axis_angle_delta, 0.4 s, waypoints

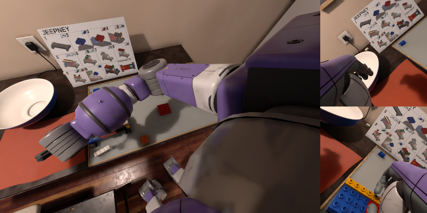R 425 71 79, 0 0 -100, 95 -32 0, 12, tips 18 28 106, 17 66 108, 7 44 74, -10 40 66. L 515 309 222, 0 0 -100, -87 50 0, 96, tips 15 12 123, 21 -106 124, 4 -106 125, -13 -107 122. Base. Head -41 61. Camera 139 -43 535, 37 -32 -87, -66 -75 0

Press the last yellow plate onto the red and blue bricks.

right position: 0.0 0.0 -0.2; gripper: 1.2; thumb: 0.0 0.1 0.0; index: 0.0 0.0 0.0; middle: 0.0 0.0 -0.1; ring: 0.0 0.0 -0.1
left position: 0.0 0.0 -0.2
base: 0.0 0.0 0.0
